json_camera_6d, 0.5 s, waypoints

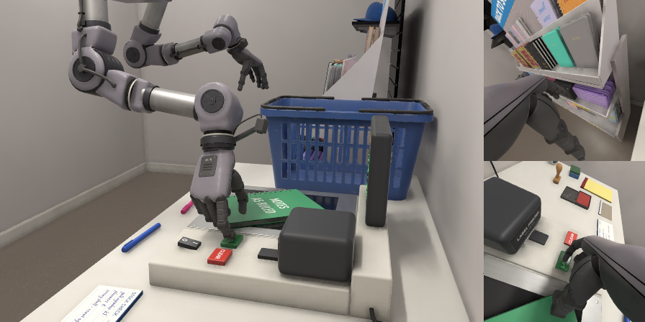R -11 115 815, 30 85 42, -37 51 -78, 38, tips 15 10 115, 24 82 116, 5 43 74, -11 40 66, -27 37 60. L 38 -262 1560, 2 97 23, -75 17 -64, 96, tips 15 12 123, 26 -105 124, 5 -106 125, -16 -106 122, -40 -102 103. Base. Camera 329, 0 -97 -24
{"right": {"position": [-0.011, 0.115, 0.815], "rotation": [0.881, -0.078, -0.466, -0.365, 0.514, -0.776], "gripper": 0.038, "thumb": [0.015, 0.010, 0.115], "index": [0.024, 0.082, 0.116], "middle": [0.005, 0.043, 0.074], "ring": [-0.011, 0.040, 0.066], "little": [-0.027, 0.037, 0.060]}, "left": {"position": [0.038, -0.262, 1.560], "rotation": [0.657, 0.158, -0.737, -0.754, 0.165, -0.636], "gripper": 0.096, "thumb": [0.015, 0.012, 0.123], "index": [0.026, -0.105, 0.124], "middle": [0.005, -0.106, 0.125], "ring": [-0.016, -0.106, 0.122], "little": [-0.040, -0.102, 0.103]}, "base": [0.000, 0.000, 0.000]}

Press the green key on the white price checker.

{"right": {"position": [-0.012, 0.119, 0.815], "rotation": [0.881, -0.077, -0.466, -0.366, 0.514, -0.776], "gripper": 0.038, "thumb": [0.015, 0.010, 0.115], "index": [0.024, 0.083, 0.117], "middle": [0.005, 0.043, 0.074], "ring": [-0.011, 0.040, 0.066], "little": [-0.027, 0.038, 0.060]}, "left": {"position": [0.038, -0.262, 1.560], "rotation": [0.657, 0.158, -0.737, -0.754, 0.166, -0.636], "gripper": 0.096, "thumb": [0.015, 0.012, 0.123], "index": [0.026, -0.105, 0.124], "middle": [0.005, -0.106, 0.125], "ring": [-0.016, -0.106, 0.122], "little": [-0.040, -0.102, 0.103]}, "base": [0.000, 0.000, 0.000]}
